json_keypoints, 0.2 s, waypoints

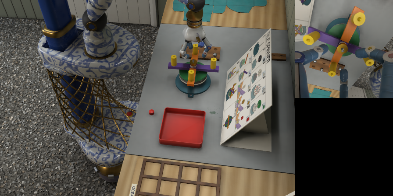R 528 23 175, -1 -1 -100, -98 -18 1, 58, tips 0 -45 145, 29 17 135, -28 16 134. Base. Camera 982 -1106 1228, -36 58 -73, 89 46 -7
{"arm": {"points": [529.2, 24.0, 295.3, 566.1, 30.0, 174.8, 489.7, 15.8, 175.8], "thumb": [0.0, -44.8, 145.3], "index": [29.2, 16.9, 135.5], "middle": [-27.7, 16.0, 133.7]}, "base": [0.0, 0.0, 0.000]}

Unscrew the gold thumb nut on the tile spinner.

{"arm": {"points": [529.7, 28.6, 287.3, 563.1, 33.6, 167.3, 496.0, 22.9, 167.3], "thumb": [0.0, -33.8, 134.3], "index": [26.2, 14.9, 132.5], "middle": [-26.6, 15.0, 132.7]}, "base": [-0.1, 0.8, 0.000]}
